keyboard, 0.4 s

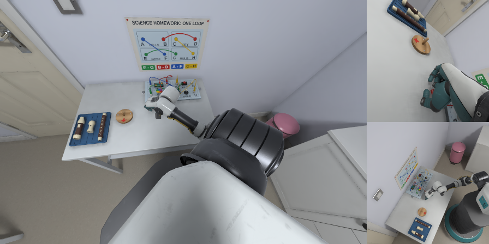R -131 622 422, 2 99 11, -95 -2 32, 12, tips 17 28 106, 18 66 107, 6 43 74, -10 40 66, -22 39 60. Base. Head -52 57. Camera 639, 6 87 50, 100 -7 0

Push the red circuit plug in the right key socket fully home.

> d11 r22 s16 k9 e18 j9
